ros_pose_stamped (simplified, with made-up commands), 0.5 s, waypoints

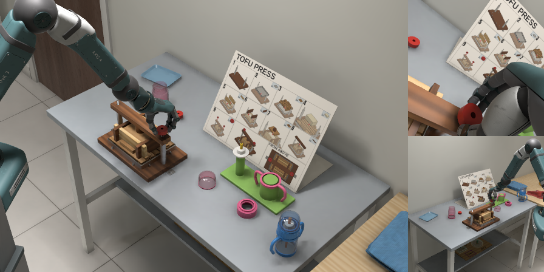R 431 -396 962, 1 1 -100, 65 -76 0, 27, tips 14 25 124, 21 68 125, 4 66 125. Base. Camera -951 -748 2137, 75 12 -65, 16 -99 1
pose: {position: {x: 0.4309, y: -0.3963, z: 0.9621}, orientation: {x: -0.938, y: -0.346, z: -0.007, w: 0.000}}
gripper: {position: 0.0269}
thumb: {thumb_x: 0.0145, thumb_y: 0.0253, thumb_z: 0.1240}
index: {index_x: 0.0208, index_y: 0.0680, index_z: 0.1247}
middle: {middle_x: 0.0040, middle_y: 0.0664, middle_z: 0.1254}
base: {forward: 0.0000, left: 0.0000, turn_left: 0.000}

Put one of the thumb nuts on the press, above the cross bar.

pose: {position: {x: 0.4309, y: -0.3964, z: 0.9556}, orientation: {x: -0.938, y: -0.346, z: -0.007, w: 0.000}}
gripper: {position: 0.0123}
thumb: {thumb_x: 0.0146, thumb_y: 0.0364, thumb_z: 0.1212}
index: {index_x: 0.0208, index_y: 0.0620, index_z: 0.1232}
middle: {middle_x: 0.0043, middle_y: 0.0620, middle_z: 0.1235}
